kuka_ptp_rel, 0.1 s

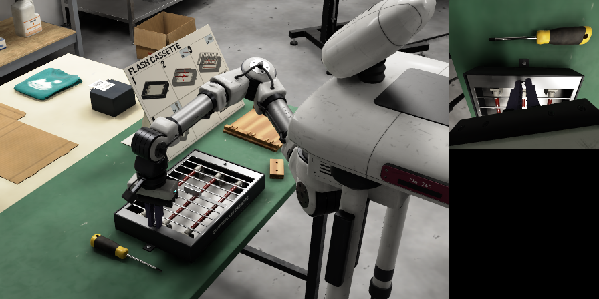R joints 35 110 -86 123 -71 83 160, 586 191 63, 0 0 -100, 95 30 0, 9. Torso joints 575. Base. Camera -221 1034 1020, 49 -68 -54, -81 -58 0

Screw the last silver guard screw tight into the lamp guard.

GRIP(24.0)
